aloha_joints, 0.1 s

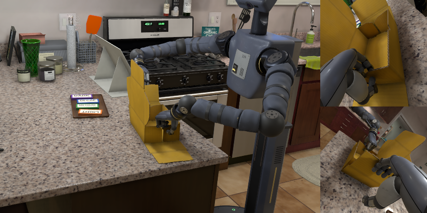R joints 55 65 -61 93 138 -61 -81, 498 -224 116, 8 45 -89, 6 89 46, 63, tips 15 10 124, 21 88 125, 4 87 125, -13 86 122, -27 80 109. L joints 51 51 -62 104 89 -51 -28, 499 121 42, 1 -17 -99, -37 92 -16, 0, tips 13 -37 106, 19 -51 108, 7 -45 63, -10 -43 56, -22 -42 50. Torso joints 757. Base. Camera 1047 1561 735, -31 -88 -35, -95 32 6
[0.894, 0.889, -1.078, 1.823, 1.559, -0.886, -0.489, 0.00, 0.013, -0.037, 0.106, 0.019, -0.051, 0.108, 0.007, -0.045, 0.063, -0.010, -0.043, 0.056, -0.022, -0.042, 0.050, 0.961, 1.137, -1.069, 1.623, 2.405, -1.061, -1.411, 0.65, 0.015, 0.010, 0.124, 0.021, 0.088, 0.125, 0.004, 0.087, 0.125, -0.013, 0.086, 0.122, -0.027, 0.080, 0.109, 0.757, 0.000, 0.000, 0.000]

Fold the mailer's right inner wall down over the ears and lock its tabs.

[0.892, 0.876, -1.085, 1.801, 1.569, -0.896, -0.495, 0.00, 0.025, -0.056, 0.094, 0.023, -0.034, 0.095, 0.007, -0.045, 0.063, -0.010, -0.042, 0.056, -0.021, -0.042, 0.051, 1.030, 1.075, -1.121, 1.645, 2.368, -1.037, -1.341, 0.52, 0.015, 0.014, 0.124, 0.021, 0.080, 0.125, 0.004, 0.080, 0.125, -0.013, 0.079, 0.122, -0.028, 0.080, 0.110, 0.755, 0.000, 0.000, 0.000]
